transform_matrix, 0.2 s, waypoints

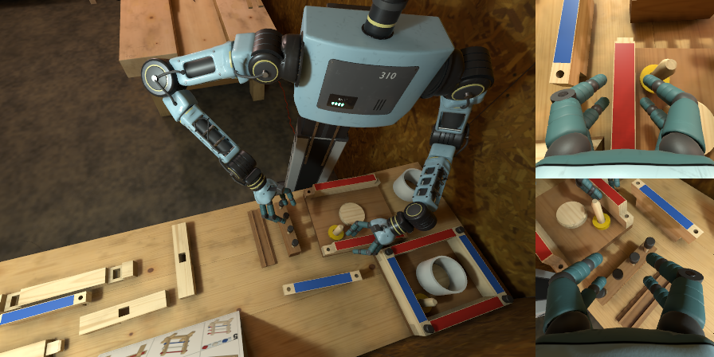R 295 -148 152, 29 64 -71, 91 -42 0, 56, tips 19 -36 131, 19 35 131, -19 35 131, -19 -36 131. L 353 112 75, 20 -62 -76, -96 -29 -1, 46, tips 19 31 131, 19 -31 131, -19 -31 131, -19 31 131. Base. Camera 615 -203 906, -50 -1 -86, -8 100 4
right matrix: 0.298 0.908 0.294 0.295 0.643 -0.419 0.641 -0.148 0.706 -0.002 -0.709 0.152; gripper: 0.056; thumb: 0.019 -0.036 0.131; index: 0.019 0.035 0.131; middle: -0.019 0.035 0.131; ring: -0.019 -0.036 0.131
left matrix: 0.214 -0.957 0.196 0.353 -0.731 -0.290 -0.618 0.112 0.648 -0.011 -0.761 0.075; gripper: 0.046; thumb: 0.019 0.031 0.131; index: 0.019 -0.031 0.131; middle: -0.019 -0.031 0.131; ring: -0.019 0.031 0.131
base: 0.000 0.000 0.000

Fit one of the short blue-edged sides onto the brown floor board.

right matrix: 0.299 0.908 0.294 0.295 0.642 -0.419 0.642 -0.148 0.706 -0.003 -0.708 0.152; middle: -0.019 0.036 0.131; ring: -0.019 -0.035 0.131
left matrix: 0.211 -0.957 0.199 0.368 -0.725 -0.290 -0.625 0.102 0.655 -0.012 -0.755 0.124; gripper: 0.048; thumb: 0.019 0.032 0.131; index: 0.019 -0.032 0.131; middle: -0.019 -0.032 0.131; ring: -0.019 0.032 0.131
